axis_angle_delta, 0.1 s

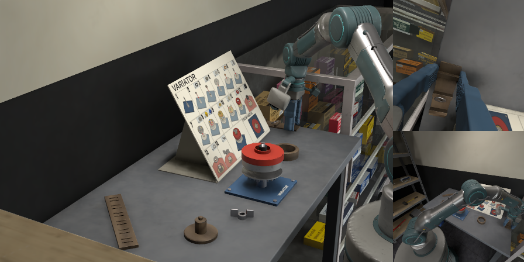R 632 -334 15, 2 5 -100, -33 94 4, 43. Base. Camera -420 1112 719, 67 -64 -38, -70 -72 -1

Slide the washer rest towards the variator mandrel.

position: 0.0 0.0 0.2; rotation: -0.25 -0.96 -0.14 0.1; gripper: 3.7
base: 0.0 0.0 0.0
